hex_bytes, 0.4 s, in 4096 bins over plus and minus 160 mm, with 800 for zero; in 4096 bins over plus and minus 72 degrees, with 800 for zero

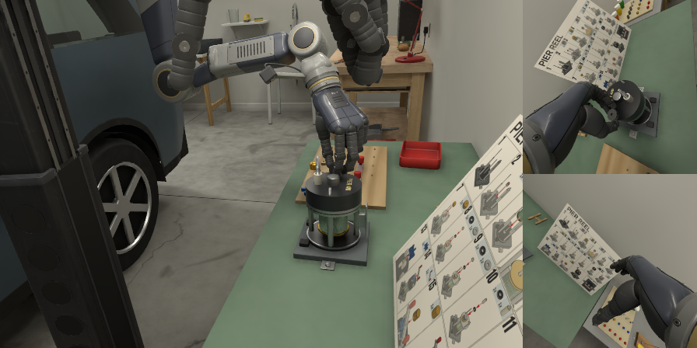R 1 41 256, 0 100 0, 100 0 -8, 96, tips 15 -12 123, 21 106 124, 4 106 125, -13 107 122, -28 104 102. L 115 294 658, 1 100 0, -39 0 92, 20, tips 14 -27 124, 24 -62 126, 6 -62 126, -10 -40 66, -21 -39 60. Base. Camera 1288, -3 42 91, 100 8 0

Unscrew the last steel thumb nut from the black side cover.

8008008008008008000008008008008008008008008008008008008008008008008018068077FD7FF655F9680C7797E37F484F7E77F58487ED8008007C380C7F47C4800800800
